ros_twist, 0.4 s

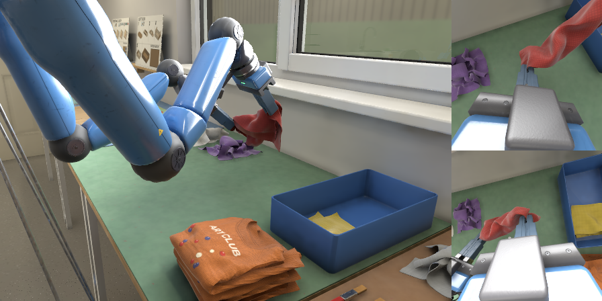R 617 9 1023, 62 2 -79, -2 -100 -4, 3. L 601 173 949, 67 -33 -67, -52 -85 -11, 2. Base. Camera 41 -688 1209, 51 80 -32, 84 -54 0

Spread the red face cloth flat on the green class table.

right_twist: {linear: {x: -0.009, y: -0.036, z: -0.064}, angular: {x: -0.01, y: 0.08, z: 0.15}}
right_gripper: {position: 0.002}
left_twist: {linear: {x: -0.004, y: 0.023, z: 0.048}, angular: {x: 0.59, y: -0.06, z: -0.25}}
left_gripper: {position: 0.001}
cmd_vel: {linear: {x: 0.000, y: 0.000}, angular: {z: 0.000}}
